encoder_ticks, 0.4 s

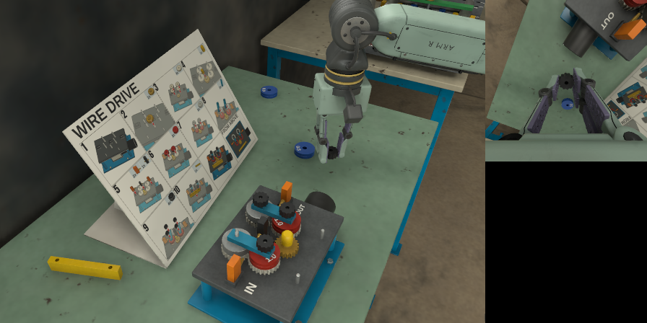R joints 95 106 -71 115 -68 100 -100, 566 -230 969, 0 -1 -100, 83 56 0, 23. Torso joints 614. Base. Camera 401 397 1467, 38 -66 -65, -87 -49 0
3125,3251,1237,3353,1273,3183,914,23,614,0,0,2048

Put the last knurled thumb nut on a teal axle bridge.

2977,3255,1297,3364,1312,3226,680,0,613,0,0,2048
